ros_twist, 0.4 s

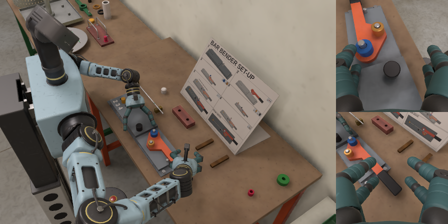R 407 -263 164, 43 70 -57, 85 -53 0, 47, tips 19 -32 131, 19 31 131, -19 30 131, -19 -31 131. L 317 30 68, -12 -80 -59, -99 15 0, 109, tips 19 63 132, 19 -63 132, -19 -63 132, -19 63 131. Base. Camera 84 -869 1145, 26 63 -73, 93 -38 0

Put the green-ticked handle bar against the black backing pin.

right_twist: {linear: {x: 0.000, y: 0.000, z: 0.000}, angular: {x: 0.00, y: 0.00, z: 0.00}}
right_gripper: {position: 0.047}
right_thumb: {thumb_x: 0.000, thumb_y: 0.000, thumb_z: 0.000}
right_index: {index_x: 0.000, index_y: 0.000, index_z: 0.000}
right_middle: {middle_x: 0.000, middle_y: 0.000, middle_z: 0.000}
right_ring: {ring_x: 0.000, ring_y: 0.000, ring_z: 0.000}
left_twist: {linear: {x: 0.061, y: 0.160, z: 0.084}, angular: {x: 0.55, y: 0.01, z: 0.17}}
left_gripper: {position: 0.074}
left_thumb: {thumb_x: 0.000, thumb_y: -0.034, thumb_z: -0.006}
left_index: {index_x: 0.000, index_y: 0.031, index_z: -0.003}
left_middle: {middle_x: 0.000, middle_y: 0.030, middle_z: -0.003}
left_ring: {ring_x: 0.000, ring_y: -0.033, ring_z: -0.007}
cmd_vel: {linear: {x: 0.000, y: 0.000}, angular: {z: 0.000}}
